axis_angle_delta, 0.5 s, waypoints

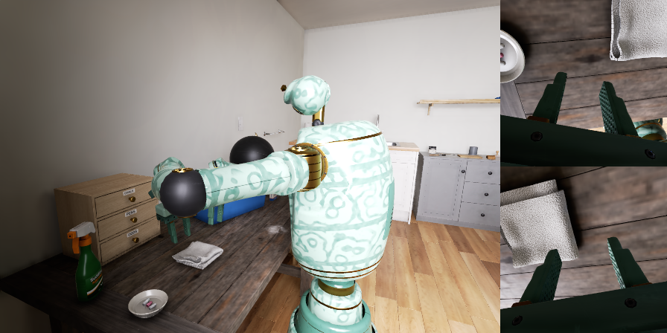R 473 36 112, 0 17 -98, -2 -98 -17, 54. L 441 287 160, 0 -15 -99, -28 -95 14, 39. Base. Camera -95 922 539, 42 -89 -19, -91 -42 0

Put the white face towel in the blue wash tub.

right position: 0.3 5.4 -5.1; rotation: 0.38 -0.34 -0.86 1.1
left position: 0.0 0.0 0.0; rotation: -0.75 -0.65 0.08 0.2
base: 0.0 0.0 0.0
